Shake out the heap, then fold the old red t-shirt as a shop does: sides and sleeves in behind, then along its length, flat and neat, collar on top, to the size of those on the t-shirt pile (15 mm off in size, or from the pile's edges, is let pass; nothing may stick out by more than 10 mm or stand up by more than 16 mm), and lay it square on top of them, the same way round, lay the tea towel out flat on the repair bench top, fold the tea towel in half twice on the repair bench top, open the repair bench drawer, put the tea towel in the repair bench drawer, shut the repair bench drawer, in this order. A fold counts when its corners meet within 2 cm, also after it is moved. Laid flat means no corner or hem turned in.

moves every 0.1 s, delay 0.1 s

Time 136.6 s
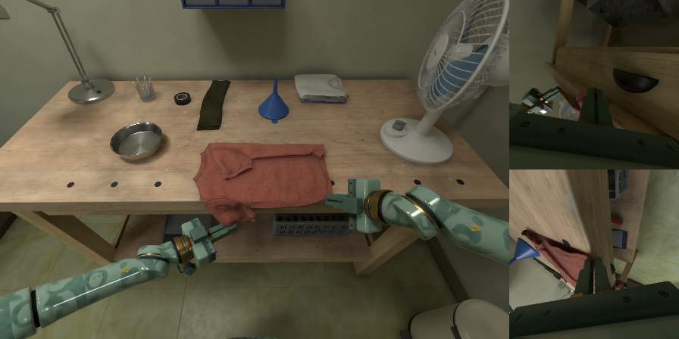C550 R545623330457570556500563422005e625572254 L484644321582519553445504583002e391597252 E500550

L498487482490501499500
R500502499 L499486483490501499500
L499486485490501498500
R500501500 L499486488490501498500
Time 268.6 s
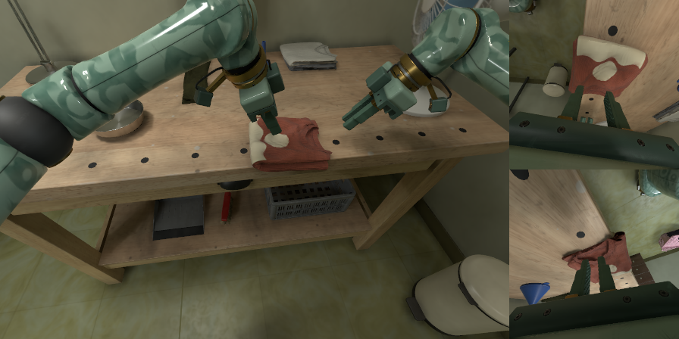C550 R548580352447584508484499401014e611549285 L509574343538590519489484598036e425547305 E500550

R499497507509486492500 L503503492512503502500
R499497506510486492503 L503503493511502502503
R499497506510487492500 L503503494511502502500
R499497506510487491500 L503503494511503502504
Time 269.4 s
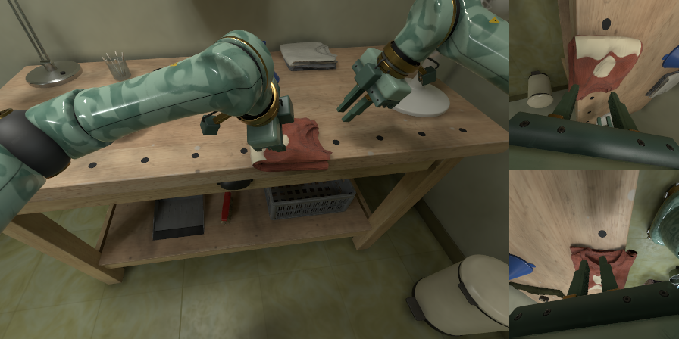C550 R548578358464592516527527408018e606543290 L512578338535581547498451587051e423552304 E500550

R499498506509487492500 L504505494512503502500
R499498506510487492503 L504505494512503502503
R498497505510487492500 L505505494512502502500
R499498505510487491500 L506505494512502502503
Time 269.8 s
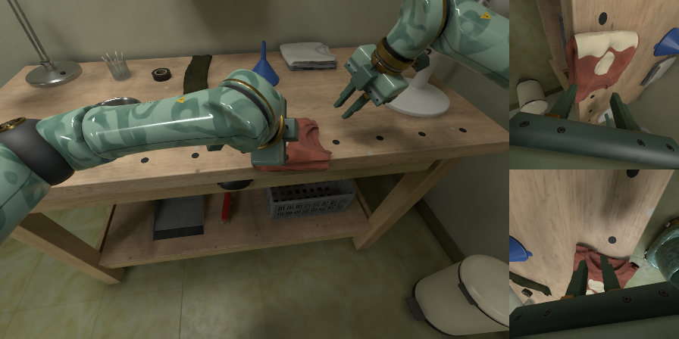C550 R547577361472593523549535420023e605540291 L514580335535573559503436577057e424555303 E500550

R499498505510487491500 L506506493512502502500
R498498505510487492504 L507507492512503502503
R498498505510487492500 L508507493512503502500
R499498505509487492500 L508508493512502502503
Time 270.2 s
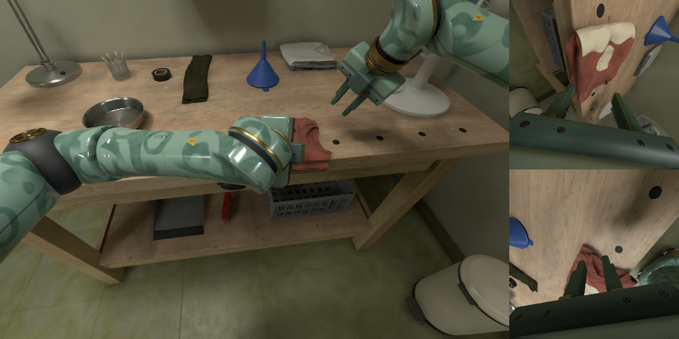C550 R546576364478592532568538437027e605539291 L517582333535562570507423564063e426559302 E500550

R498498504509486492500 L508508493512502502500
R498498504510486492503 L508508493512503502503
R498497504510487492500 L507508495512503502500
R498498505510487492500 L507508497512503502500
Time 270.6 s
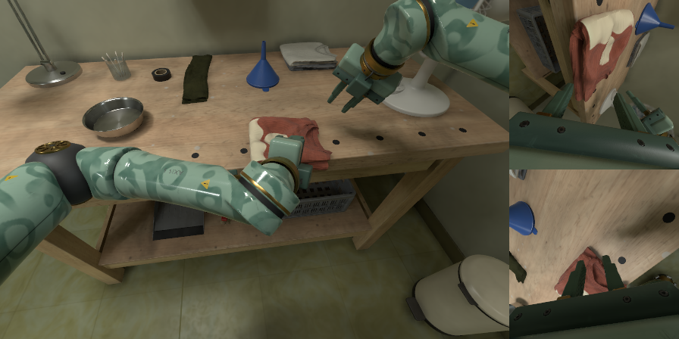C550 R546576366482590540582537456030e605538291 L520586330536551578511414551069e429564301 E500550

R498499504509487492500 L506508499509502501500
R498499504509487492503 L505509501506501501500
R497498504510487492500 L504510503504500501500
R497499504510486492500 L504510505
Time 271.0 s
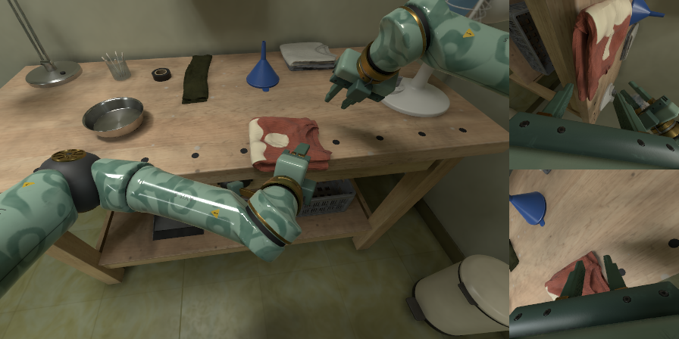C550 R545575368484585551594529481033e606538290 L523590330538539584515408536069e431567300 E500550

R498500503510486492500 L503510507
R498500503509487492503 L502510508
R498499503507490494500 L502508508
R498499502505493496500 L501505506
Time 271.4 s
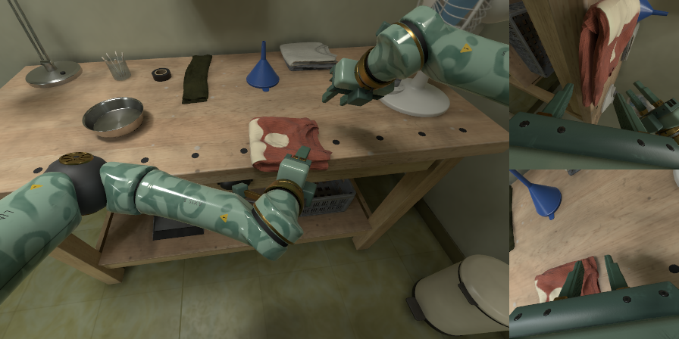C550 R544575370483578560598518505036e608539289 L524595333537537585515407534069e433568300 E500550

R499500500503496498500 L500502503
hold
hold
hold
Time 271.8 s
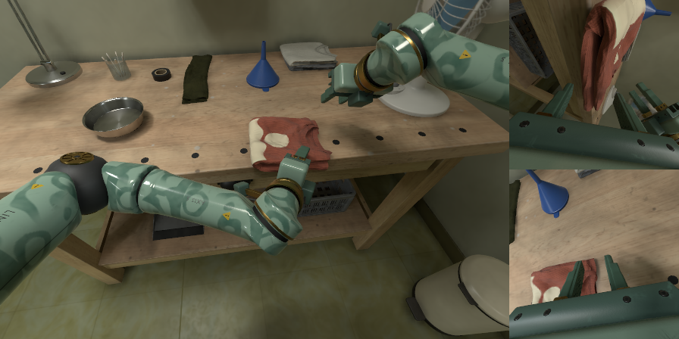C550 R543575370481576562598514512036e608539288 L525596335538537585515407534069e433568300 E500550

L502499503
L504499506
L505499508500501500500
L505499509
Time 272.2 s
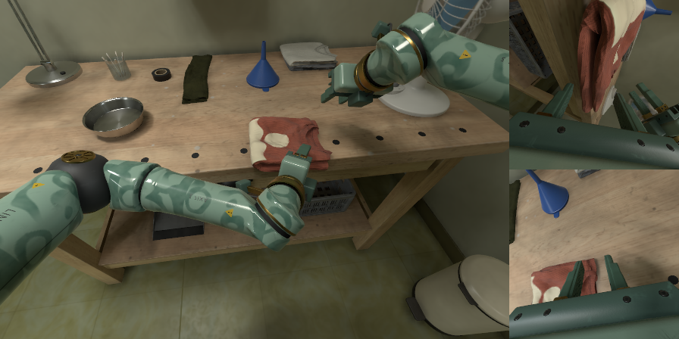C550 R543575370481576562598514512036e608539288 L526596336537537585515407534069e434568300 E500550

L503499507
L502498504500500500493
L501495500e501494502
L501493499500500500493
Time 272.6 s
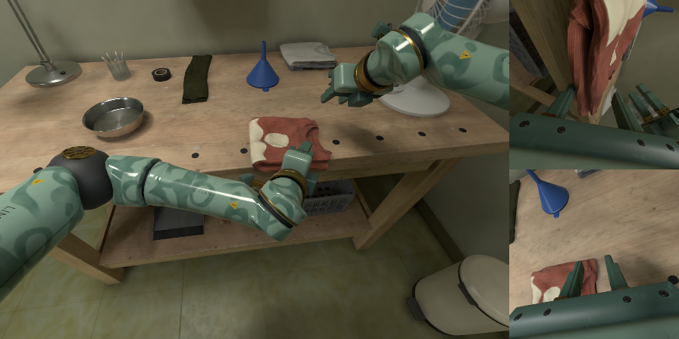C550 R543575370481576562598514512036e608539288 L527596339538537585515407534062e434566301 E500550

L500491499
L500491499500500500492
L499492499
L500493500
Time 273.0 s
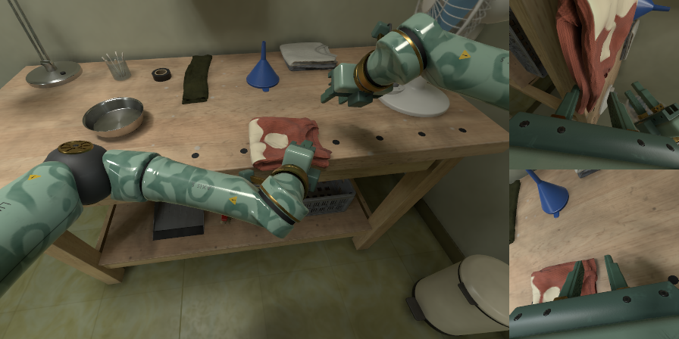C550 R543576370481576562598514512036e608539288 L527592339538538584516407534047e435564302 E500550

L501496502
R500499500 L502498504500500500497
L502500505
L502500504
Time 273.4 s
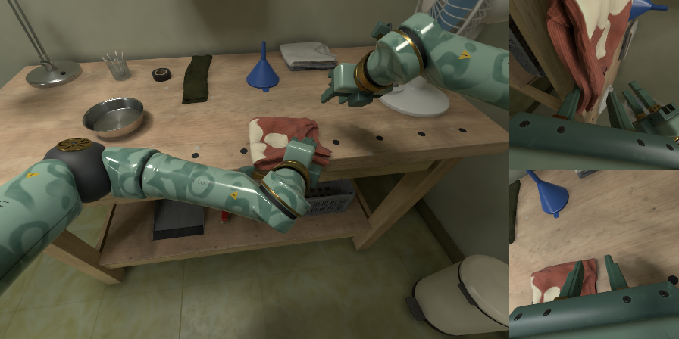C550 R543575371481576562598514512036e608539288 L528591340538538585516407534044e435563302 E500550

L501500502
hold
hold
hold
L499504497
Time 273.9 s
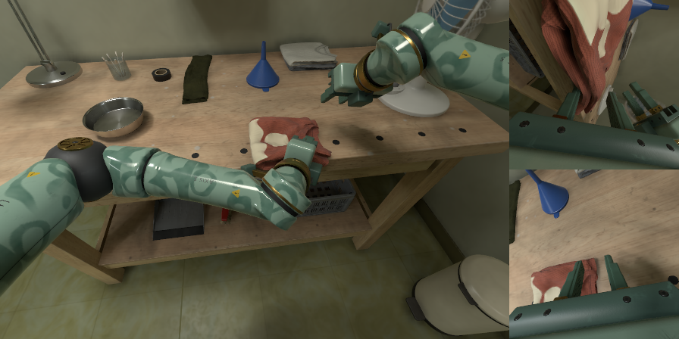C550 R543575371481576562598514512036e608539288 L528591341538538584516407534044e435563302 E500550

L498508496500500499460
L499506497500500499460
L499502499500500500460
L500500499500500500493
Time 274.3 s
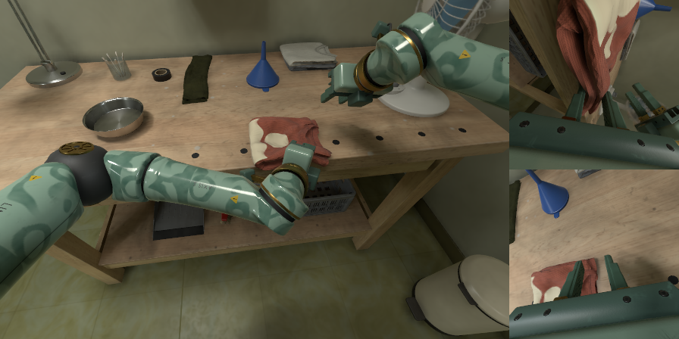C550 R543575371481576562598514512036e608539288 L528594340538537584515407534013e435565302 E500550

hold
hold
hold
hold
R494507499501500499500
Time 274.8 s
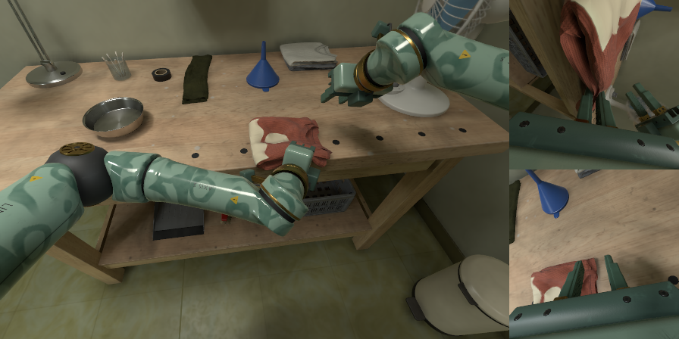C550 R543575371481576562598514512036e608539288 L528594340538537584515407534007e435565301 E500550

R488514499501500499503
R486518499
R489518499
R491518498
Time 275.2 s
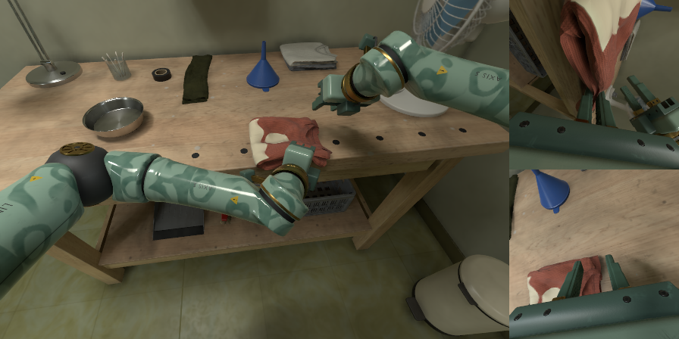C550 R539582371482576563598513512039e606542290 L528594340538537584515407534007e435565301 E500550

R493518499
R494520499
R496519499
R498512499
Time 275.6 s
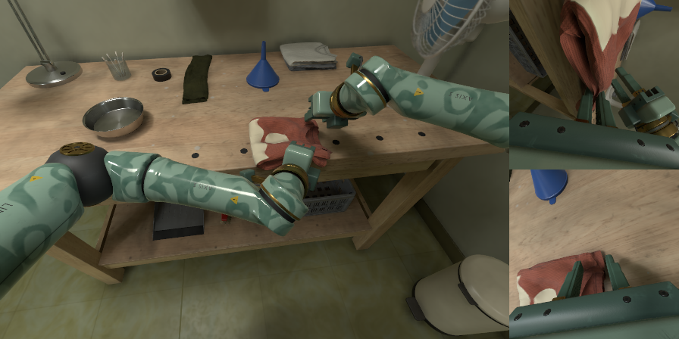C550 R536590370482576563598513512039e604547291 L528594340538537584515407534007e435565301 E500550

hold
hold
hold
R500501499
R500503499
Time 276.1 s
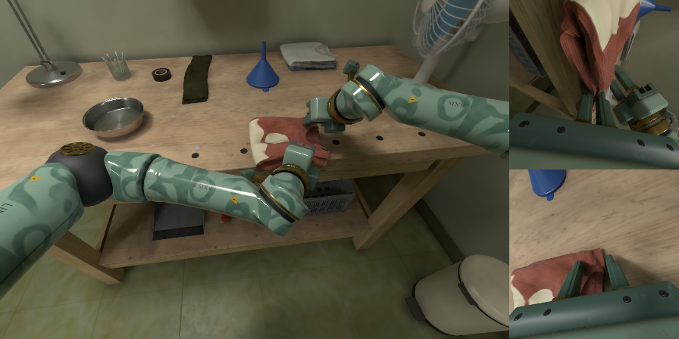C550 R536592370482576563598514512039e603548291 L528594340538537584515407534007e435565301 E500550

R500504499
R500504499
R500504499
R500504499
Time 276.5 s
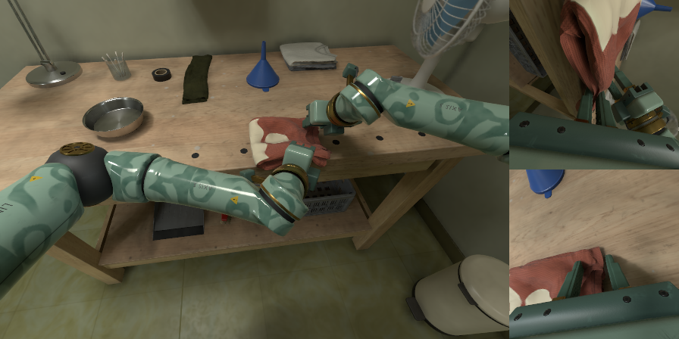C550 R536594370482576563598514512039e603549291 L528594340538537584515407534007e435565301 E500550

R500504499
R500505500
R501504499
R501504499
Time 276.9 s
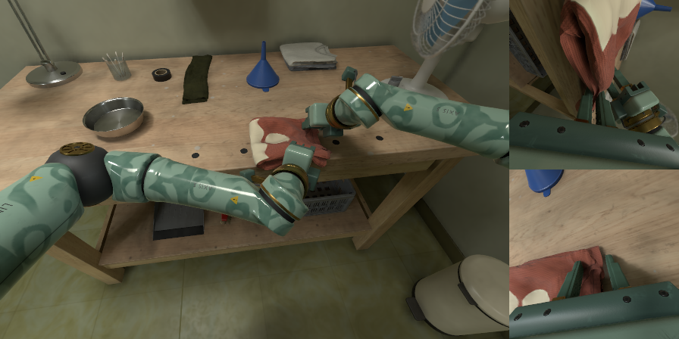C550 R536596370482575563598514512039e603550291 L528594340538537584515407534007e435565302 E500550

R500500500
hold
hold
hold
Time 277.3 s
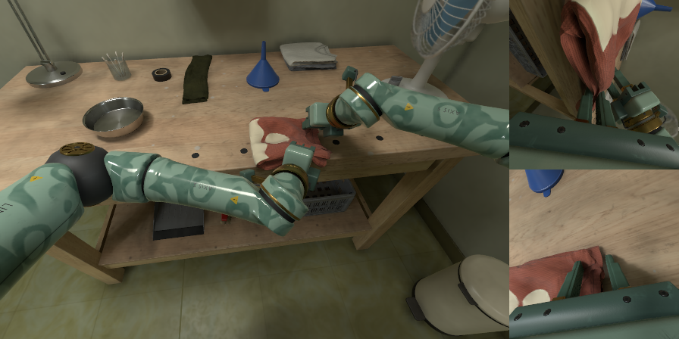C550 R536595370482576563598514512039e603550291 L528594340538537584515407534007e435565302 E500550

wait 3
R500501500
R499502500
R497502500
R494502499500500500461
R492502499
R493502499
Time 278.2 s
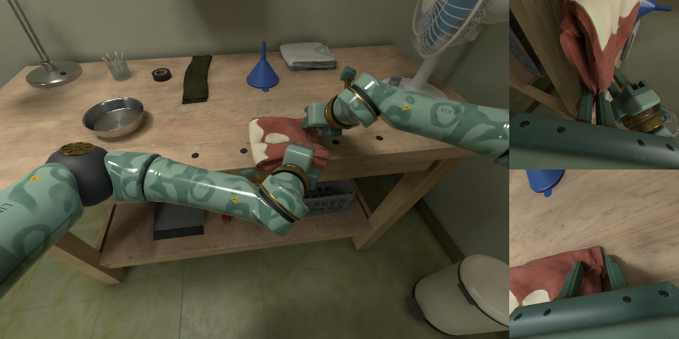C550 R534596370482575563598514512024e602550291 L528594340538537584515407534007e435565302 E500550

hold
hold
hold
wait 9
R498498499499500501500 L499496500
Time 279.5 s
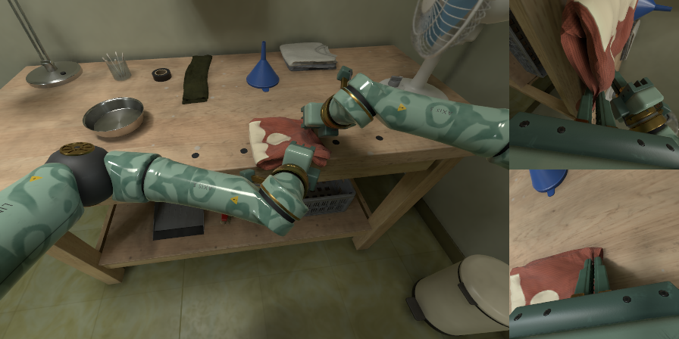C550 R533595370482575563598514512004e601550292 L528594340538537584515407534007e435565302 E500550

R497491499499500502500 L499493500
R496483500499500504500 L498489501
R495477500499500505500 L497485501
R494475500499500505500 L497484501
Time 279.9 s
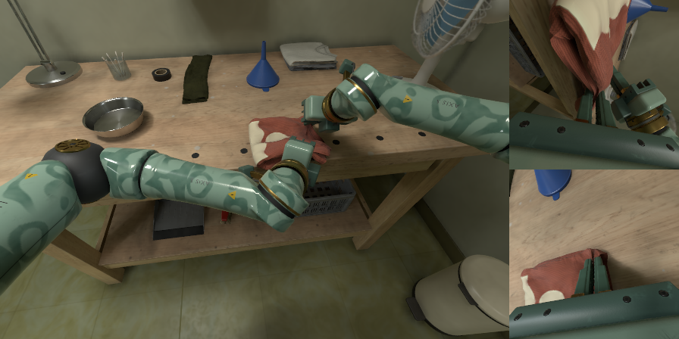C550 R532590370479575562598518512004e602549292 L527590341538537584515407534007e434563302 E500550

R493476501499499504500 L496484501
R492475502499499503500 L496483501
R490476501499500503500 L495483502
R488477500500500503500 L495483502e495488503
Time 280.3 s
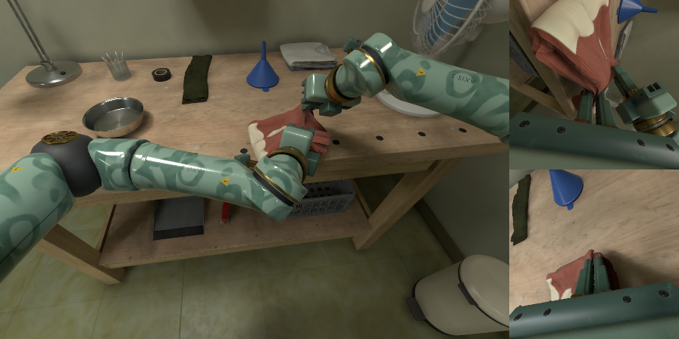C550 R528580370474575561596524512004e601545293 L525583341538537584515407534007e432560303 E500550

R487478501500500503500 L495483501e495487503
R489482501 L495486501
R492487501500500502500 L496490501
R495493500 L498494500
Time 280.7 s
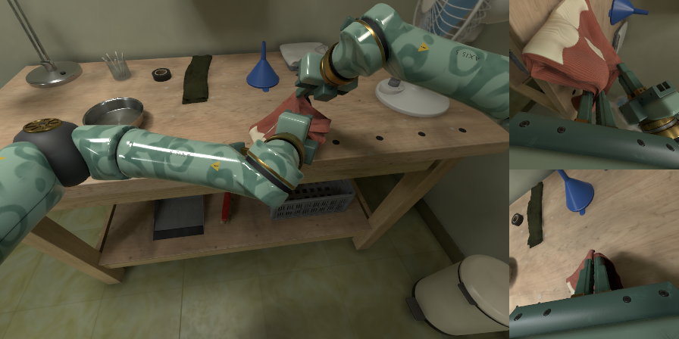C550 R524572371472574561596527512004e598541295 L523577342538537584515407534007e430556304 E500550

hold
hold
hold
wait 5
R498493501 L500494501
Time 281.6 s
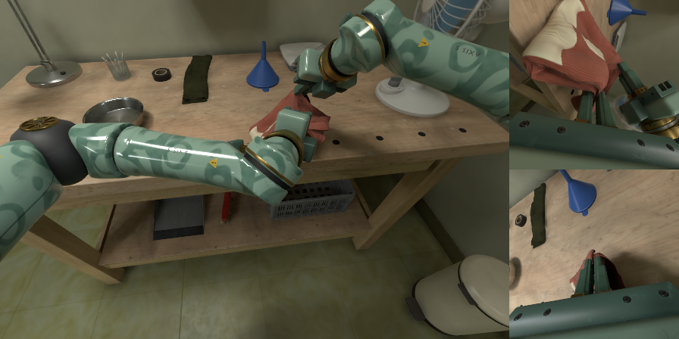C550 R523571371471574560595528512004e597541296 L523576342538537584515407534007e430555304 E500550

R495485502501501499500 L500489503
R493478504502501499500 L499483505
R492474507 L499478507
R493473509502500500500 L500478510
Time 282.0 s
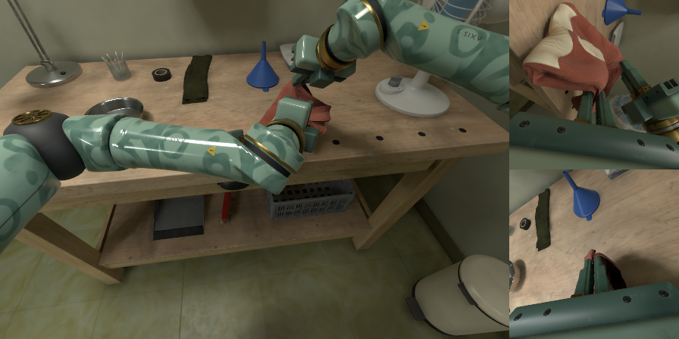C550 R521564373472574562596527511004e595538297 L523571344538537584515407534007e429553304 E500550

R495475511502501499500 L500480511
R497479513502501499500 L500482512
R498482514503501500500 L500483514
R502484516503501500500 L503485517500499500500e505486502
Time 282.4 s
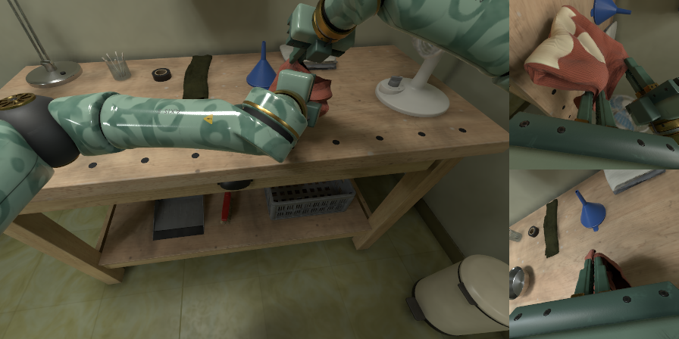C550 R519554378473572564596525511004e590532299 L523562350538537584515407534007e429547305 E500550

R505485519 L507485520500498500500
R507486522502500500500 L510486522
R507488524502500499500 L511488523500499500500
R506491525502501499500 L508491524501498500500
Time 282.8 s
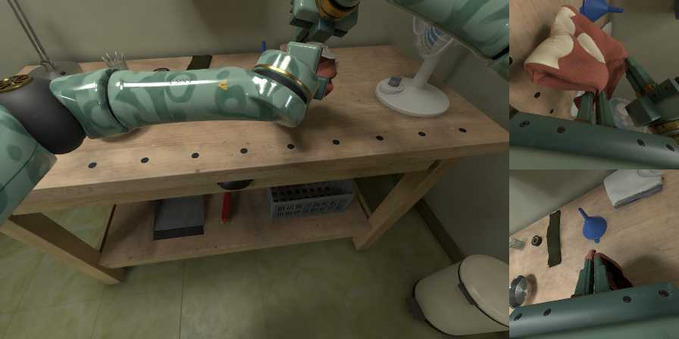C550 R521548387474571566596525512004e586529301 L526556359537538585514407535007e433542306 E500550

R504493524502501500500 L506493524
R502495525502500500500 L503495525
R501496526502499500500 L502496525500499499500
R500497526 L500498526
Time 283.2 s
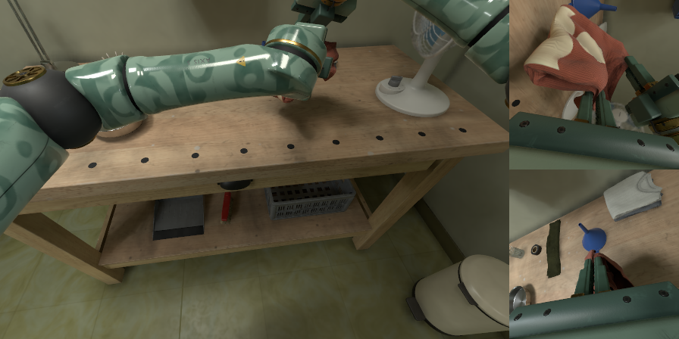C550 R522546398474570567596524512004e577528303 L529554370535537586514407535007e438540306 E500550

R499497525 L499498525
R498497522502500500500 L498498521
R498499515 L498499515
R499499507501500500500 L499499507
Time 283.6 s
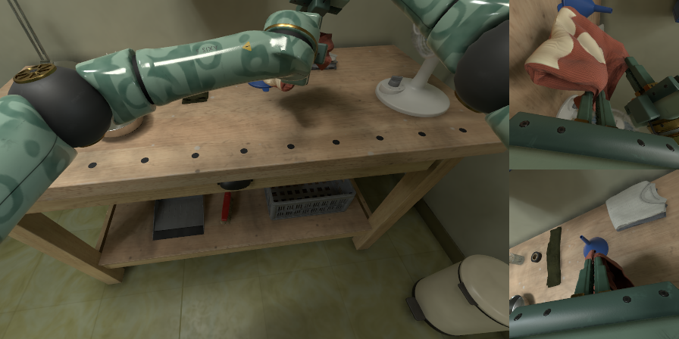C550 R522545407474569567596524513004e563526305 L528553380534537586513407535007e442539306 E500550

L500499502500499501500
L500499499
hold
hold
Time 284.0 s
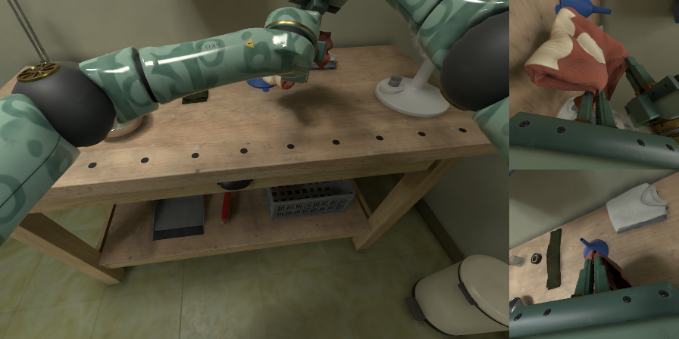C550 R521545409474568568596524513004e558525305 L528553382533538586513407535007e443539306 E500550

hold
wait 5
B501499500
B504497499
B508493498
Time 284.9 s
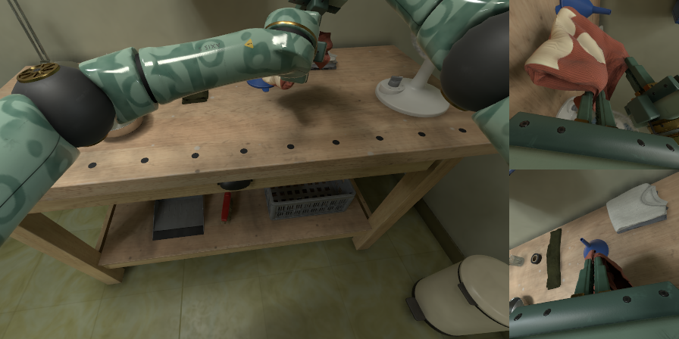C550 R521545409474568568596524513004e558526305 L528553382533538586513407535007e443539306 E500550

B511490498
B513488498
B515487497
B517486497
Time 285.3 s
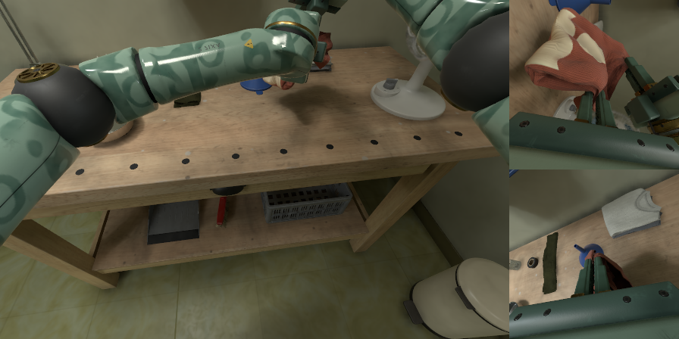C550 R521545409474569568596524513004e558526304 L528553382533538586513407535007e442539305 E500550

B517486497
B516487497
B514488497
B511490498
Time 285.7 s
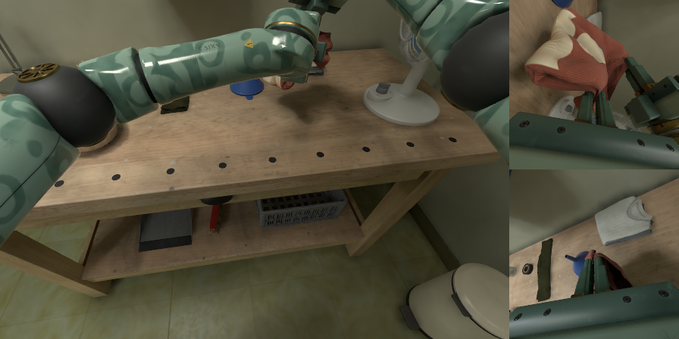C550 R521545409474569568596524513004e558526304 L528553382533538586513407535007e442539305 E500550

B508493499
B505496499
hold
B501500500
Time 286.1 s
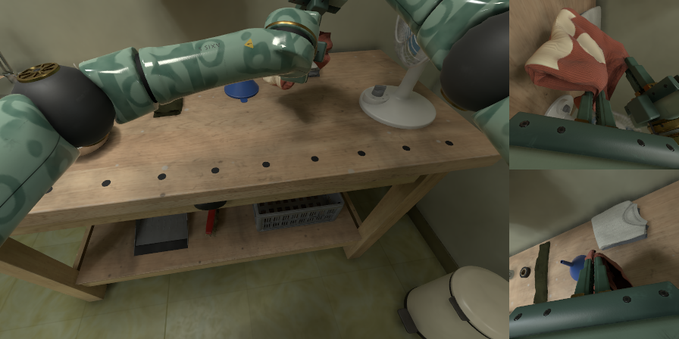C550 R521545409474569568596524513004e558525305 L528553382533538586513407535007e443539306 E500550

B502500500
B504500500
B506501500
B507501500
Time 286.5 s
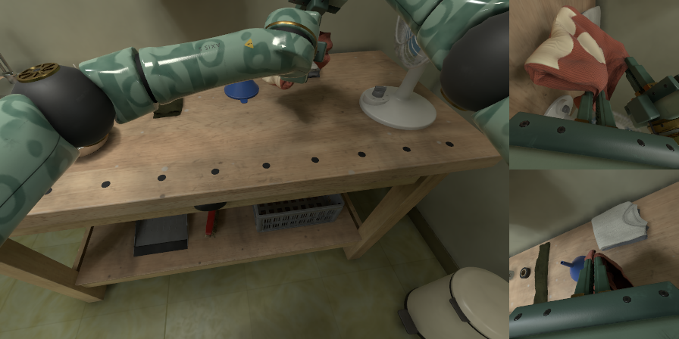C550 R521545409474568568596524513004e558526305 L528553382533538586513407535007e443539306 E500550

B508501500
B510501500
B511502500
B512502500
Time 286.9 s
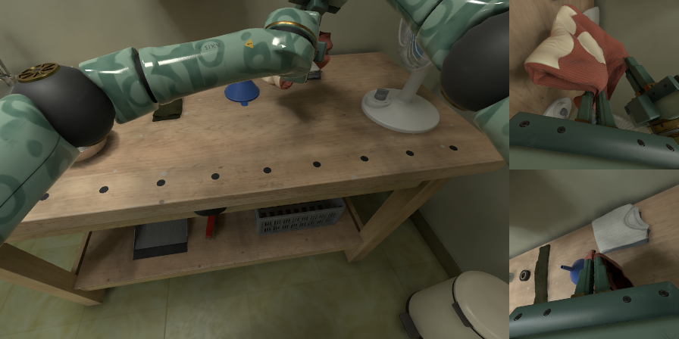C550 R521545409474568568596524513004e558526305 L528553382533538586513407535007e443539305 E500550

B513502500
B514502500
B515502500
B517502500
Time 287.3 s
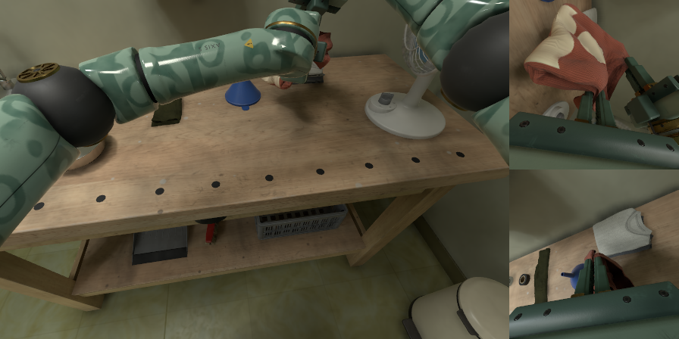C550 R521545409474568568596524513004e558526304 L528553382533538586513407535007e443539305 E500550

B517502500
B518502500
B518502500
B519503500
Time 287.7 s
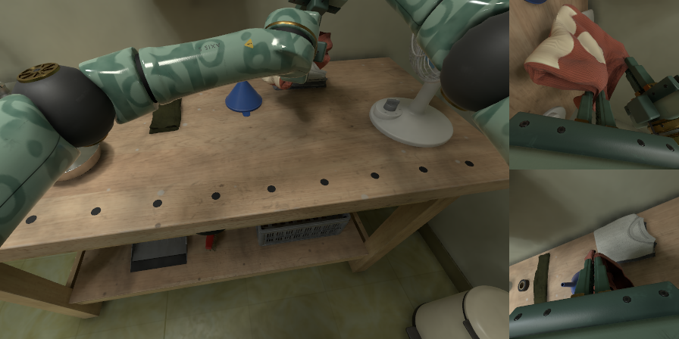C550 R521545409474568568596524513004e559526304 L528553382533538586513407535007e443539305 E500550

B519503500
B520503500
B520502500
B520502499
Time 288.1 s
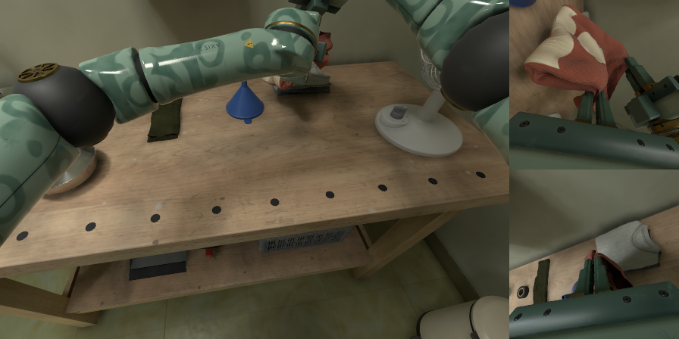C550 R521545409474568568596524513004e559526304 L528553382533538586513407535007e443539305 E500550

B519503500
R500499499 B519503500
B519502500
B519502500
